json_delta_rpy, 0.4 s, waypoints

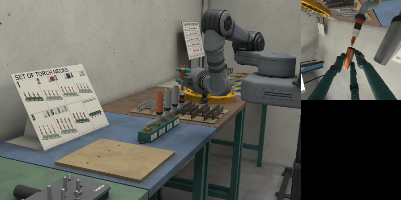R 465 -66 227, 75 -66 -1, 32 38 -87, 38. Base. Camera -129 1563 475, 40 -89 -21, -91 -42 3

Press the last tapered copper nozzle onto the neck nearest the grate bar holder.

{"arm": {"position": {"x": -4.1, "y": -1.7, "z": -33.1}, "rotation": {"roll": -0.2, "pitch": -1.5, "yaw": 0.0}, "grip": 0.01}, "base": {"forward": 0.0, "left": -0.1, "turn_left": 0.0}}
